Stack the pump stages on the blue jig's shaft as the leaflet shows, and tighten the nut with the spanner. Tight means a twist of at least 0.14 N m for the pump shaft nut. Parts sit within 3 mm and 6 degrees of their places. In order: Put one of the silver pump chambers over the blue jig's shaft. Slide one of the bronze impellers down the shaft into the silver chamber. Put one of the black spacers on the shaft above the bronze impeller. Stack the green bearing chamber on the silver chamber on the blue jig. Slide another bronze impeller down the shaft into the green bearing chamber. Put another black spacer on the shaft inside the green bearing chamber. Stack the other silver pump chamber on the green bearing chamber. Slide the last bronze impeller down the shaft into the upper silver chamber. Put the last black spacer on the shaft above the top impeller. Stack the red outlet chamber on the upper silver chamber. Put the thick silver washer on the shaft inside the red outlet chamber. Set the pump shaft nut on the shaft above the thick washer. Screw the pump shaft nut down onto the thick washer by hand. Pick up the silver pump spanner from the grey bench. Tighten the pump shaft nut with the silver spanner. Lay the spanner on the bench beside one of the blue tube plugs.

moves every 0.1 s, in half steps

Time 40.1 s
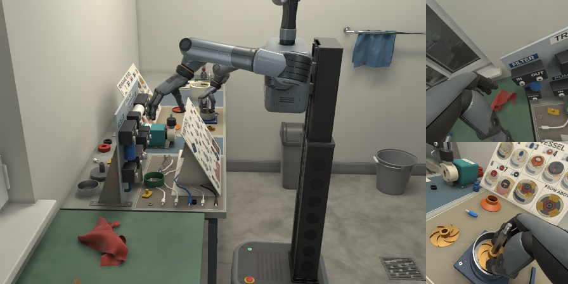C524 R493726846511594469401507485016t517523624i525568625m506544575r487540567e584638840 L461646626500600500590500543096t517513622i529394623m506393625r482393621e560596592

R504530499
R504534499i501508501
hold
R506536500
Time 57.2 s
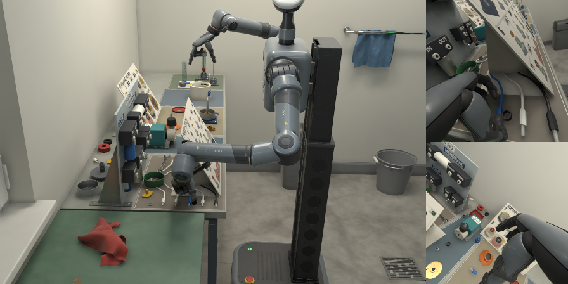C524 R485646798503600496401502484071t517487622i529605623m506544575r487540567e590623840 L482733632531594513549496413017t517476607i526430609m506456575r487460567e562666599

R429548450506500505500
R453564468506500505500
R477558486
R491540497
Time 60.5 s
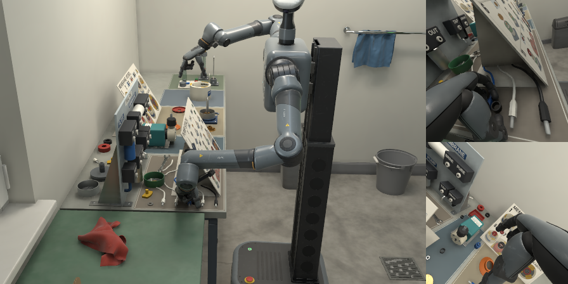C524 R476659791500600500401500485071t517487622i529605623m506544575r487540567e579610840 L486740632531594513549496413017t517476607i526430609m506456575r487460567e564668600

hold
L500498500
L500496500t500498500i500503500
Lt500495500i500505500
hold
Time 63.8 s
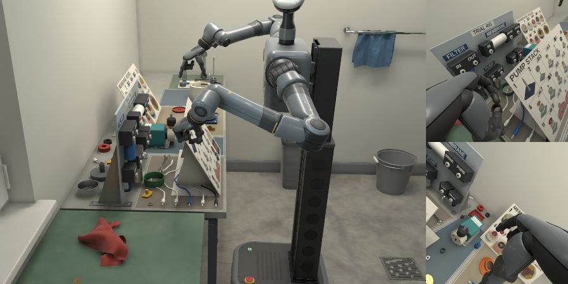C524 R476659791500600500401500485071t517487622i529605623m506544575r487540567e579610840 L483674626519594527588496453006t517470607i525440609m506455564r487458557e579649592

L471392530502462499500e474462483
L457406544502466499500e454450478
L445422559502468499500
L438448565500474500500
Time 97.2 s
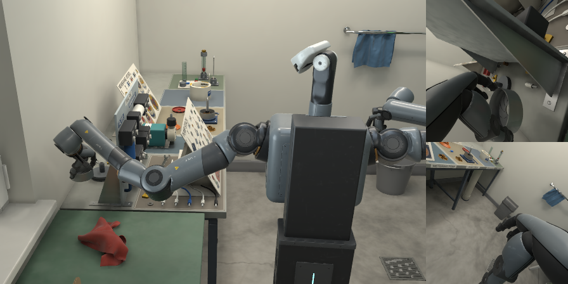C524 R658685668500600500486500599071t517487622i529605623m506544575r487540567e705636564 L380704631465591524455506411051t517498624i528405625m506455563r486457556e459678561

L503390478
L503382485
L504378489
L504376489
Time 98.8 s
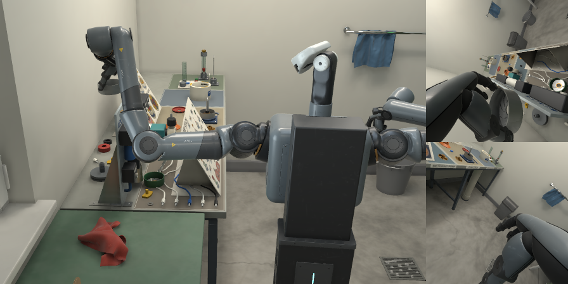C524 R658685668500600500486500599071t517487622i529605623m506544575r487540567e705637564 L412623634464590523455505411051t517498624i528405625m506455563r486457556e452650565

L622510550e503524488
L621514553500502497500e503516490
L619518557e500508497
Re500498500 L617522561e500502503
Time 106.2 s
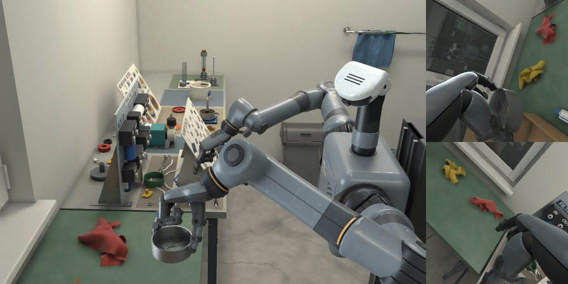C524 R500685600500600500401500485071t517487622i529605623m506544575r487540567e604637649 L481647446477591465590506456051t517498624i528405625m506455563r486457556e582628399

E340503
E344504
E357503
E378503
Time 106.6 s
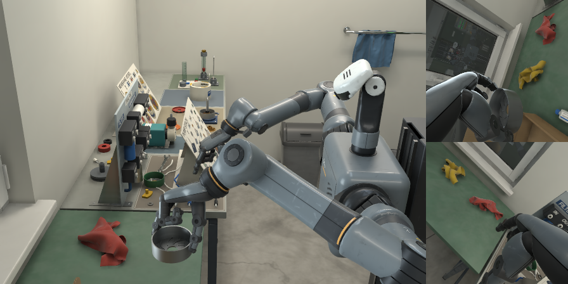C524 R500685600500600500401500485071t517487622i529605623m506544575r487540567e604637649 L481647446477591465590506456051t517498624i528405625m506455563r486457556e582628399

E405502
E438502
hold
hold
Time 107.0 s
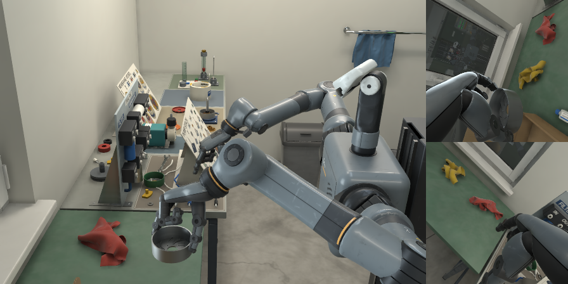C524 R500685600500600500401500485071t517487622i529605623m506544575r487540567e604637649 L481647446477591465590506456051t517498624i528405625m506455563r486457556e582628399

hold
hold
hold
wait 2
Re498508501
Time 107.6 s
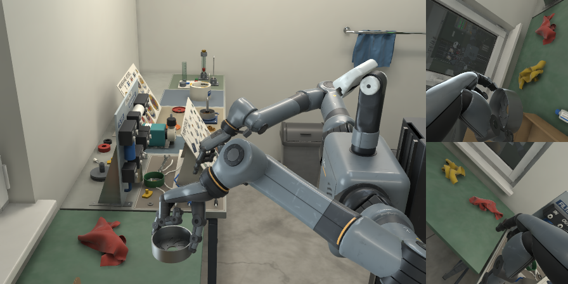C524 R500685600500600500401500485071t517487622i529605623m506544575r487540567e604637649 L481647446477591465590506456051t517498624i528405625m506455563r486457556e582628399

Re499524506
Re495538506
Re496548508
Re489562506
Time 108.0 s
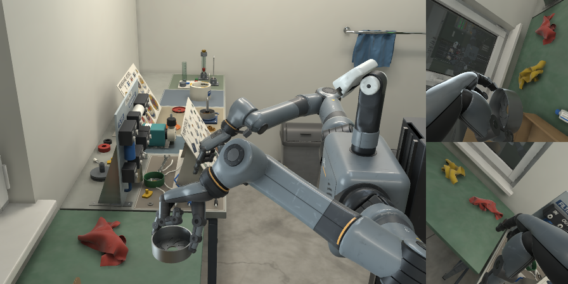C524 R500685600500600500401500485071t517487622i529605623m506544575r487540567e603644651 L481647446477591465590506456051t517498624i528405625m506455563r486457556e582628399

Re487568502 Le500500500
Re482576499
R502502499e481582494
Re476586488
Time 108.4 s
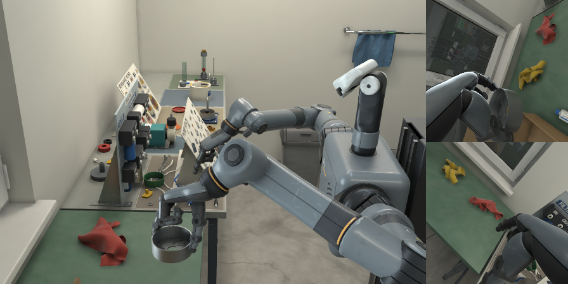C524 R500685600500600500401500485071t517487622i529605623m506544575r487540567e599661650 L481647446477591465590506456051t517498624i528405625m506455563r486457556e582628399

Re473588480
Re471588474
R500500500e466586468
Re463584460
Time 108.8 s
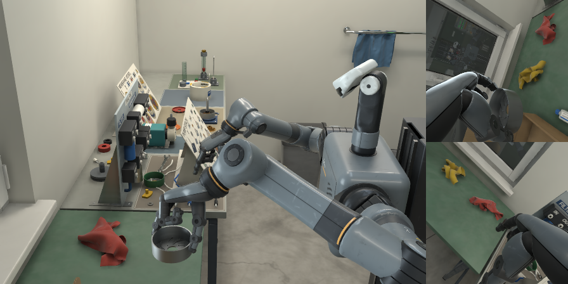C524 R500685600500600500401500485071t517487622i529605623m506544575r487540567e593681645 L481647446477591465590506456051t517498624i528405625m506455563r486457556e582628399

Re460580453
R502500499e459574448
Re457568442
Re458562437
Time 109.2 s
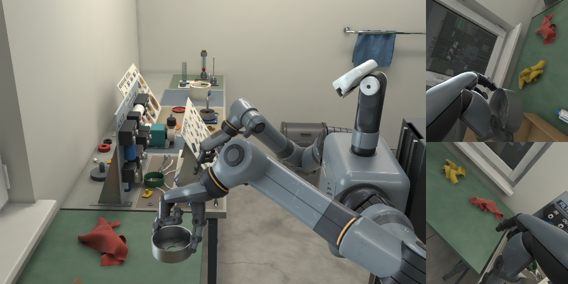C524 R500685600500600500401500485071t517487622i529605623m506544575r487540567e585698633 L481647446477591465590506456051t517498624i528405625m506455563r486457556e582628399

R500500500e469542451
Re484516479
hold
hold
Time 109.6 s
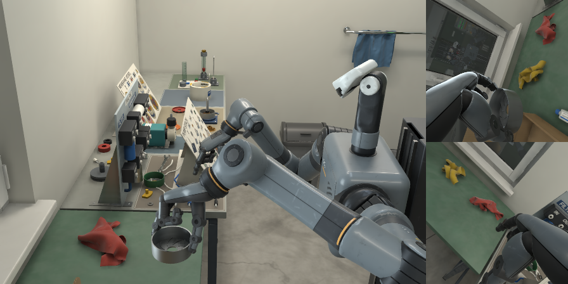C524 R500685600500600500401500485071t517487622i529605623m506544575r487540567e581703627 L481647446477591465590506456051t517498624i528405625m506455563r486457556e582628399

hold
R494504502500506500500e505494506
R485512506498512501500e512490513
R470522513496524505500e516488515
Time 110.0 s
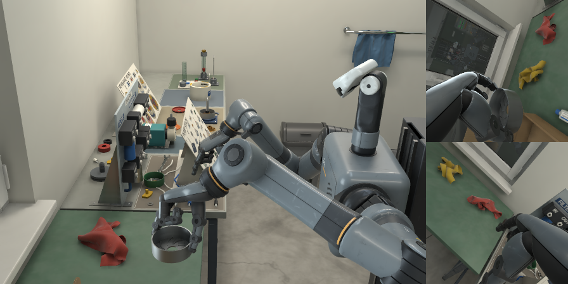C524 R498686601500600500401500489071t517487622i529605623m506544575r487540567e582702628 L481647446477591465590506456051t517498624i528405625m506455563r486457556e582628399

R458532517496536508500e510496507
R448538521496544508500
R444540522496548508500
R441542521496548511500
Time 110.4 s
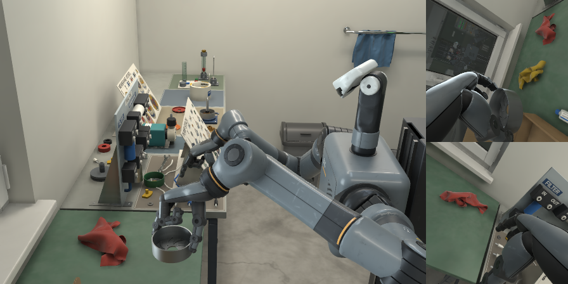C524 R487694605494600497402495521071t517487622i529605623m506544575r487540567e582702628 L481647446477591465590506456051t517498624i528405625m506455563r486457556e582628399

R441544521496548511500
R441542521496550511500
R441542521496550511500
R441542524497550510500
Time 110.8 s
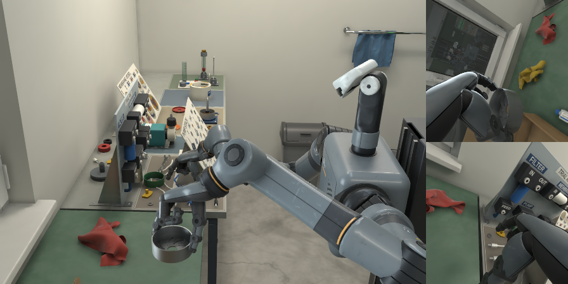C524 R474703610485599497417490555071t517487622i529605623m506544575r487540567e576705623 L481647446477591465590506456051t517498624i528405625m506455563r486457556e582628399

R442542526497548510500e458516457
R445538531497548510500
R450536537496546508500
R458530544498540507500
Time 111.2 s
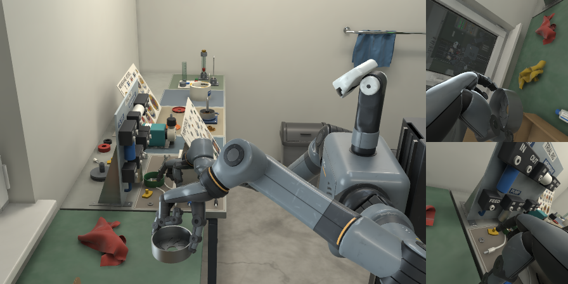C524 R463710616479598500439487578071t517487622i529605623m506544575r487540567e567707615 L481647446477591465590506456051t517498624i528405625m506455563r486457556e582628399

R466524545499534506500
R473518550501530504500
R476516555500528503500
R481512559501524502500
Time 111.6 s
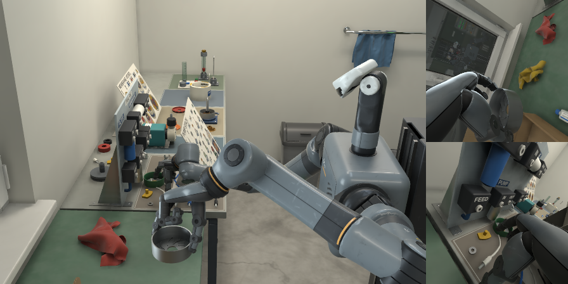C524 R455715627477597504462487591071t517487622i529605623m506544575r487540567e560705612 L481647446477591465590506456051t517498624i528405625m506455563r486457556e582628399

R486508558501522502500
R487508560500522500500
R489508558500520500500
R490504547501516502500
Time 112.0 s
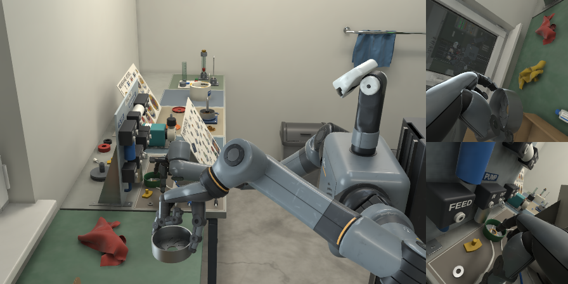C524 R451718641478597508480487597071t517487622i529605623m506544575r487540567e555702612 L481647446477591465590506456051t517498624i528405625m506455563r486457556e582628399

R493502535501510502500
R496500518500506500500e493490508
R499500506
hold
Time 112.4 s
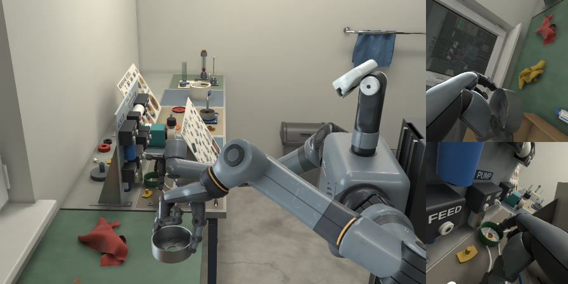C524 R450718646478597510485487598071t517487622i529605623m506544575r487540567e553699613 L481647446477591465590506456051t517498624i528405625m506455563r486457556e582628399

R502500499
hold
hold
R497502510
R493504520
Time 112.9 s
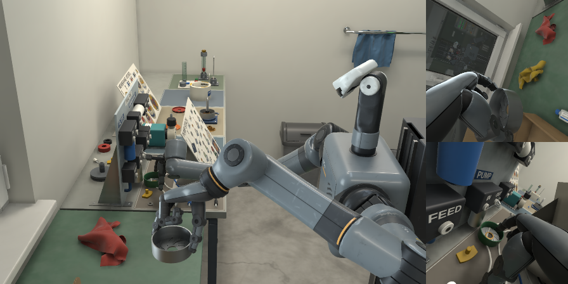C524 R450719647478597510485487598071t517487622i529605623m506544575r487540567e553699613 L481647446477591465590506456051t517498624i528405625m506455563r486457556e582628399

R488506531501502502500
R486510538503502500500
R486510538
R486508538501502502500
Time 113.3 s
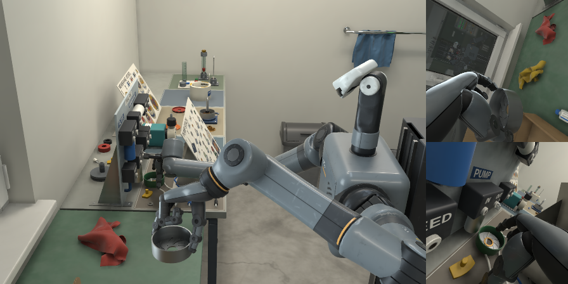C524 R447720654478597511486486598071t517487622i529605623m506544575r487540567e550696614 L481647446477591465590506456051t517498624i528405625m506455563r486457556e582628399

R486508538501502502500
R486508538
R489508533501502502500
R493504528
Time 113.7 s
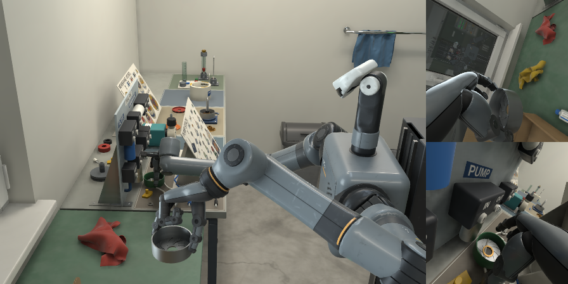C524 R444722661478597512487485598071t517487622i529605623m506544575r487540567e547693615 L481647446477591465590506456051t517498624i528405625m506455563r486457556e582628399

R497504522
R498504521
R500506520
R500508517
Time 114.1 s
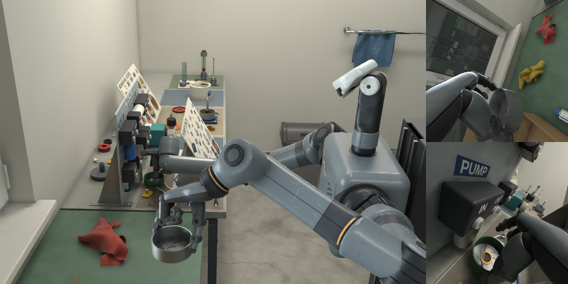C524 R443723666477597512488485598071t517487622i529605623m506544575r487540567e545691615 L481647446477591465590506456051t517498624i528405625m506455563r486457556e582628399

R500512513
R500518507
R500520503
R500520500
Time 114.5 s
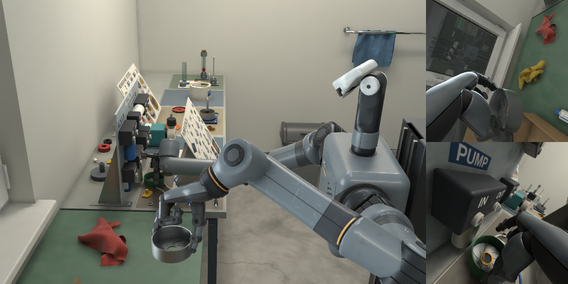C524 R443727669477597512488485598071t517487622i529605623m506544575r487540567e545691615 L481647446477591465590506456051t517498624i528405625m506455563r486457556e582628399

R500518500
R503516500
R503510500
R500502500
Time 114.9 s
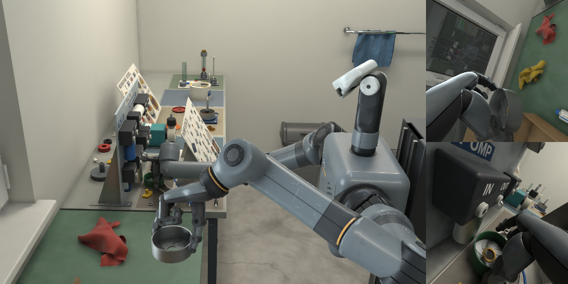C524 R443730669477597512488485598071t517487622i529605623m506544575r487540567e545691614 L481647446477591465590506456051t517498624i528405625m506455563r486457556e582628399

hold
Rt499502501i499492502
Rt500504501i499490501
Ri499491501
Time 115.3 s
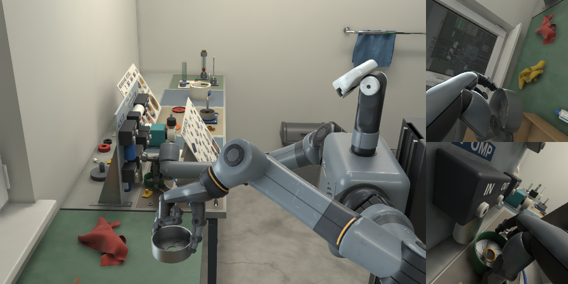C524 R443730669477597512488485598066t517489622i528599625m506544575r487540567e545691614 L481647446477591465590506456051t517498624i528405625m506455563r486457556e582628399

Rt500507501i500499500
hold
Rt500503501i500494501
Rt500509503i498483501m500500498r500500498
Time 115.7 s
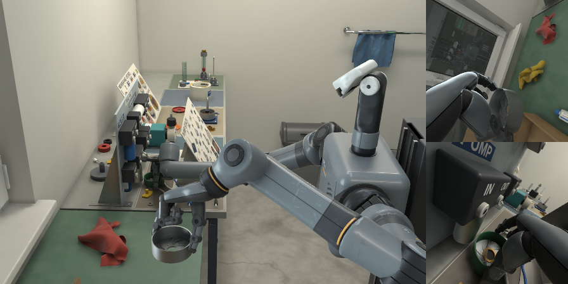C524 R443730669477597512488485598062t517493623i528598625m506544575r487540567e545691614 L481647446477591465590506456051t517498624i528405625m506455563r486457556e582628399

Rt500517504i498475501m500500497r500500497
Rt500520503i498475500m500500497
Rt501520503m500500497r500500497
Rm500500497r500500497
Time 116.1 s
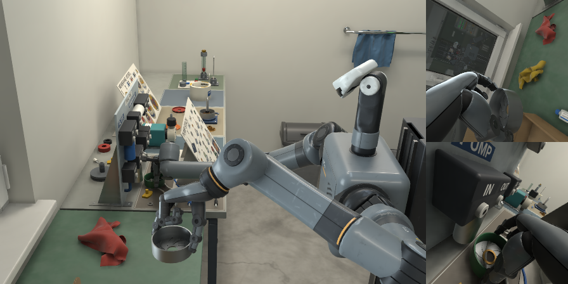C524 R443730669477597512488485598055t515497624i528592625m506544572r487540564e545691614 L481647446477591465590506456051t517498624i528405625m506455563r486457556e582628399

Rm500500497
Rt503517503m500500497r500500497
hold
R503492500m500500497r500500497
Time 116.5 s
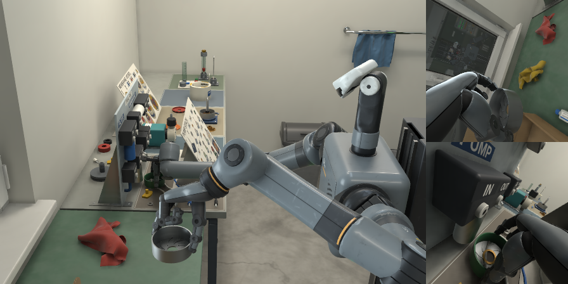C524 R443730669477597512488485598056t516496624i528593625m506544568r487540560e545691614 L481647446477591465590506456051t517498624i528405625m506455563r486457556e582628399

R503484500
R500476500
R500470497m500500497r500501499
R502468486
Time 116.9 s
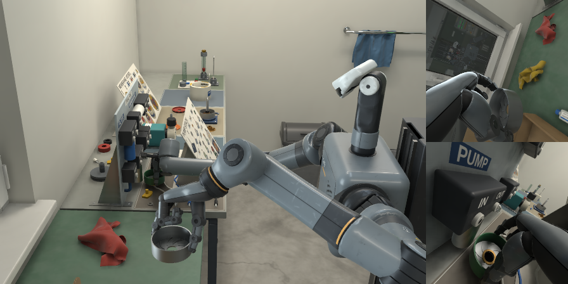C524 R443726669477597512488485598056t516496624i528592625m506544565r487540558e545691615 L480647447477591465590506456051t517498624i528405625m506455563r486457556e582628399

R505470474
R507474465m500501499r500501499
R509478458
R512474449e514514499
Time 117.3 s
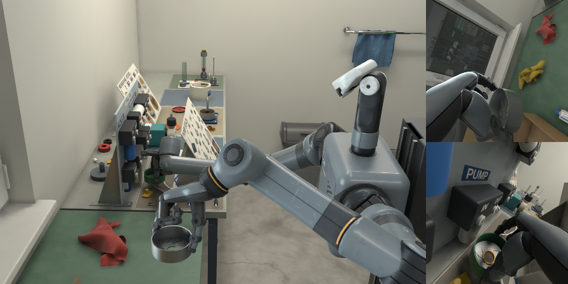C524 R445720660477597512488485598056t516496624i528592625m506545563r487542557e547694614 L480647447477591465590506456051t517498624i528405625m506455563r486457556e582628399

R516472441e516516498
R518472437500498500500e515518494
R520476433500496500500e514520489
R522478426500494500500e516522488
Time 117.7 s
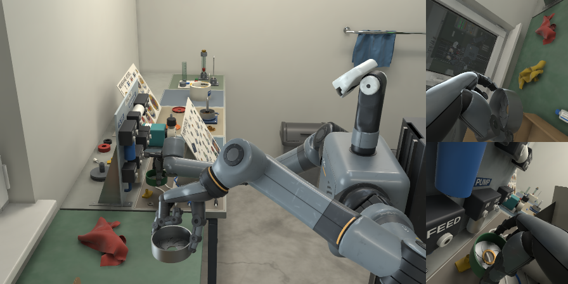C524 R449715646477596512486484598056t516496624i528592625m506545563r487542557e551698613 L480647446477591465590506456051t517498624i528405625m506455563r486457556e582628399

R525480419499490498500e519524488
R527480413499486498500t504517503r500501500e520526487
R530480410500482500500e524526489
R541480415500474500500
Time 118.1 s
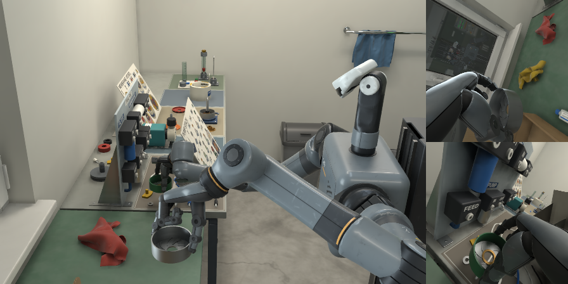C524 R455711627475596510474484595056t517496624i528592625m506545563r486543557e556703611 L480647446477591465590506456051t517498624i528405625m506455563r486457556e582628399

R553476423499466498500
R565472437499460498500
R572470446499458498500
R576470458499456498500t501518503e573516525
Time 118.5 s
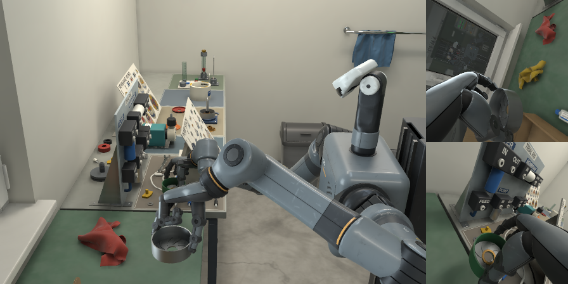C524 R467707615474597503451484586056t518496624i528592625m506545563r486543557e568709613 L480647446477591465590506456051t517498624i528405625m506455563r486457556e582628399

R575470467499454498500e574508530
R569472471497458500500e571506525
R559476476498462501500
R544482482500472500500
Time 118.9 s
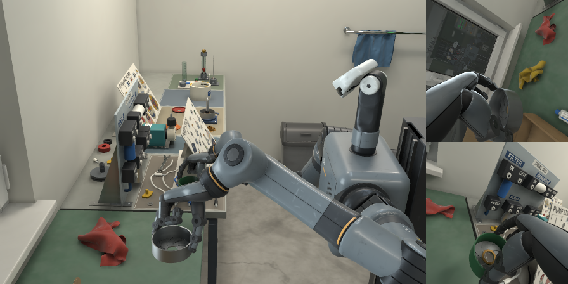C524 R483701607475597494425484564056t516496624i528592625m506545563r486543557e584711618 L481647447477591465590506456051t517498624i528405625m506455563r486457556e582628399

R527488490499484498500
R512494496499492498500
R504496499
hold
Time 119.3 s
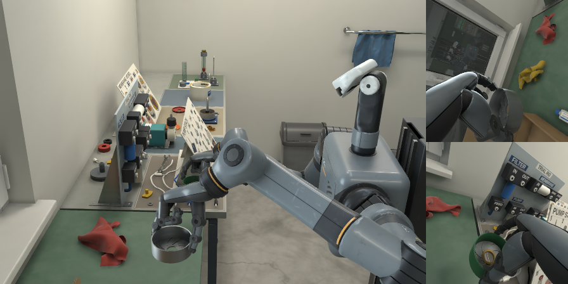C524 R486700606476597493422485560056t516496624i528592625m506545563r486543557e587711619 L480647446477591465590506456051t517498624i528405625m506455563r486457556e582628399

hold
R500494500 L503494500
R500486500e498488501 L503486500e500488500
R500472500e501472502 L500472500e500472500
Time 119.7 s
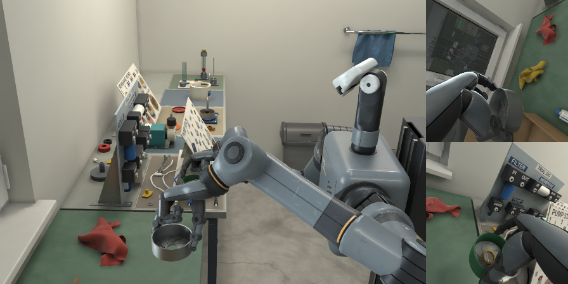C524 R486698606476597493422485560056t516496624i528592625m506545563r486543557e587710619 L480645446477591465590506456051t517498624i528405625m506455563r486457556e582627399

R503458500e500460500 L500458500e500460500
R503450500e497458500 L503448500e498456501
R502444499e493456500 L503444500e498456501
R500450500e496456501 L503450500e498456501
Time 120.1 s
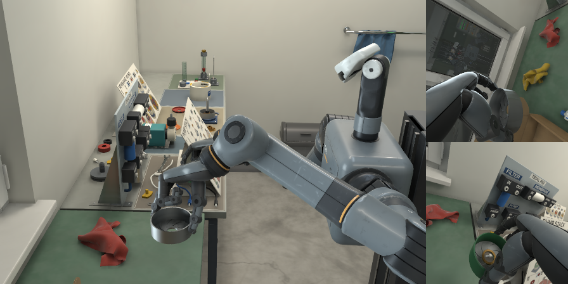C524 R486687606476597493422485560056t516496624i528592625m506545563r486543557e586701619 L480634446477591465590506456051t517498624i528405625m506455563r486457556e582618399

R500454500e498458501 L502454499e500456500
R503456500e500458500 L502456499e500458500
R503456500e500458500 L501456502e500458500
R503458500e502460499 L503458500e500458500
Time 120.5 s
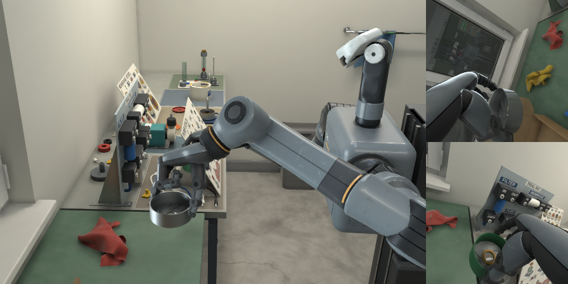C524 R486678606476597493422485560056t516496624i528592625m506545563r486543557e586691619 L480625446477591465590506456051t517498624i528405625m506455563r486457556e582608399

R500458500e500458500 L503458500e500460500
R500454500e498458501 L503456500e500458500
R502456499e500458500 L500456500e500458500
R503458500e503458500 L500458500e500458500
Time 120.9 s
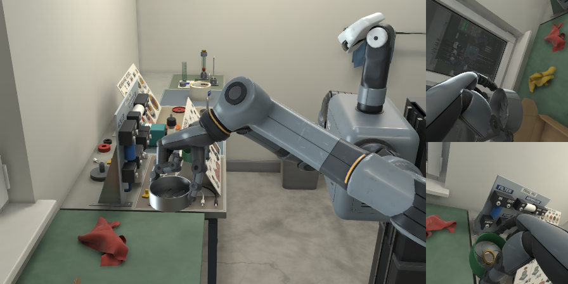C524 R486669606476597493422485560056t516496624i528592625m506545563r486543557e586682619 L480616446477591465590506456051t517498624i528405625m506455563r486457556e582599399

R502464499e507460500 L503464500e502460499
R501476502t503516503i498477500e509468498 L503476500e503468498
hold
hold
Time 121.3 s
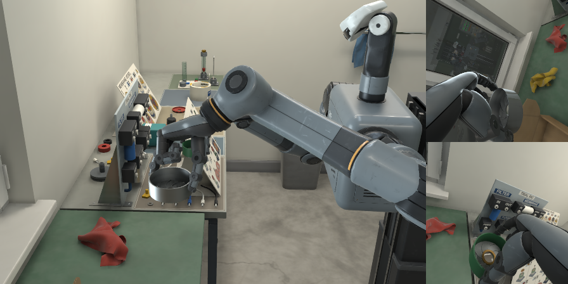C524 R486665606476597493422485560057t517495624i528592625m506545563r486543557e587676619 L481612446477591465590506456051t517498624i528405625m506455563r486457556e582593399

hold
hold
R502496499
hold
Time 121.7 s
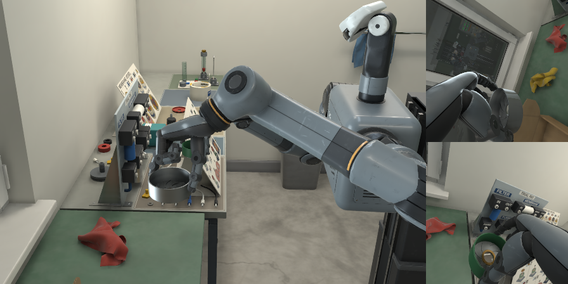C524 R486665606476597493422485560057t517495624i528591626m506545563r486543557e587676619 L480612446477591465590506456051t517498624i528405625m506455563r486457556e582593399

B500500496
B500500489
B500500479
R502498503 B500500471
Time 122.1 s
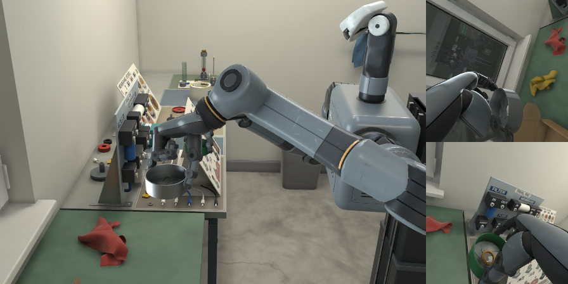C524 R488665610476597494423485563057t517495624i528591626m506545563r486543557e590676619 L478612450476591466588506453051t517498624i528405625m506455563r486457556e578593400

L501496504 B500500465
B500500459
L503498503 B500500453
R503496500t501518503i498479500 L501498501 B500500446
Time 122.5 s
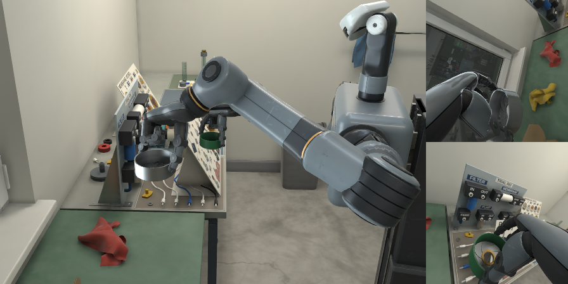C524 R502665626475597497433485573057t517495624i528591626m506545563r486543557e602676621 L469612470471591469581506441051t517498624i528405625m506455563r486457556e564593404

B500500441
B500500436
R503498503 B500500431
B500500426
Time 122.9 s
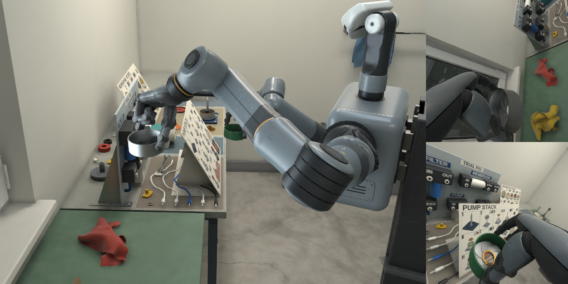C524 R522665643475597501446485583056t516496624i528591626m506545563r486543557e621676621 L462612495466591475570506428051t517498624i528405625m506455563r486457556e542593415

B500500423
B500500420
B500500418
L504496502 B500500416
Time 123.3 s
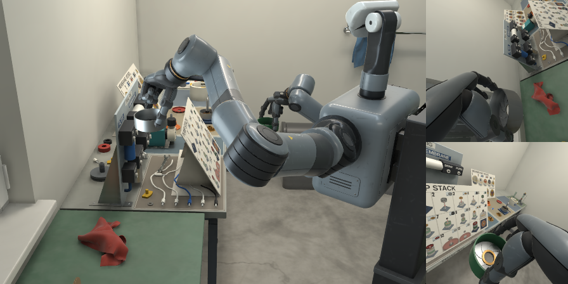C524 R558665662476597508471485594056t516496624i528591626m506545563r486543557e644676615 L461612535461591485548506412051t517498624i528405625m506455563r486457556e519593434

B500500416
B500500416
B500500417
B500500418
